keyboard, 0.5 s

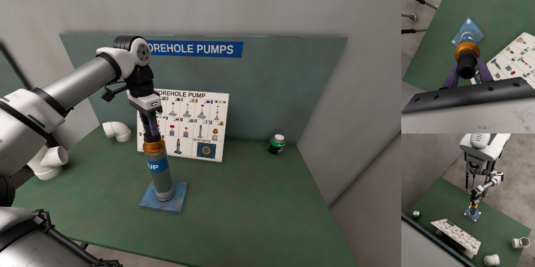R -162 280 410, 0 100 0, -71 0 71, 40. Base. Head 5 36. Camera 647, 0 59 81, 100 0 0

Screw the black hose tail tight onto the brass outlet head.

> a1 s1 e4 x21
